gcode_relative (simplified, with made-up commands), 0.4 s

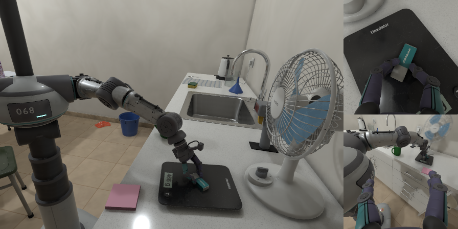R 203 -91 1134, 15 94 -29, 98 -10 19, 83, tips 0 -50 96, 8 49 97, -8 49 97. L 543 372 943, 56 23 -79, 32 -95 -5, 20, tips 0 19 97, 8 -7 98, -8 -17 97. Camera 838 54 1320, -74 54 -40, 56 83 6

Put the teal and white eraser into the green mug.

T2 G91 G1 X0.2 Y-0.3 Z0.2 A0.0 B0.0 C0.0 S1.7
T2 M100 (thumb) 0.0 -15.8 -8.2
T2 M100 (index) 0.0 12.2 -6.8
T2 M100 (middle) 0.0 11.1 -5.0
